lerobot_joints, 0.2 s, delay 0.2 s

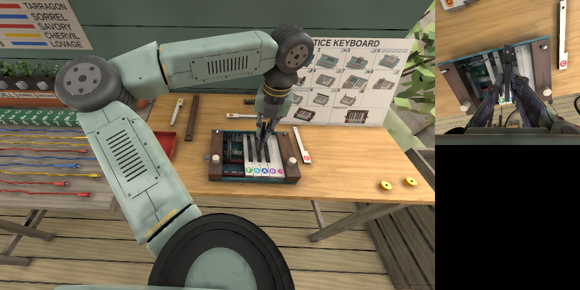R joints -46 108 74 120 67 93 -64, 598 -123 103, 2 -1 -100, -23 -97 0, 12. Torso joints 573. Base. Camera 232 3 495, 62 2 -78, 4 -100 0
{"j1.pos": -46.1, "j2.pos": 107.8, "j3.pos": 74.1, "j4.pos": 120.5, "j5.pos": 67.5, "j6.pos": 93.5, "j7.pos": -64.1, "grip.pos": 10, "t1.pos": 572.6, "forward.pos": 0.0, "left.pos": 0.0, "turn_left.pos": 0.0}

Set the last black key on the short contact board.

{"j1.pos": -58.2, "j2.pos": 105.6, "j3.pos": 74.4, "j4.pos": 126.2, "j5.pos": 68.5, "j6.pos": 92.7, "j7.pos": -70.4, "grip.pos": 0, "t1.pos": 572.6, "forward.pos": 0.0, "left.pos": -0.2, "turn_left.pos": 0.0}
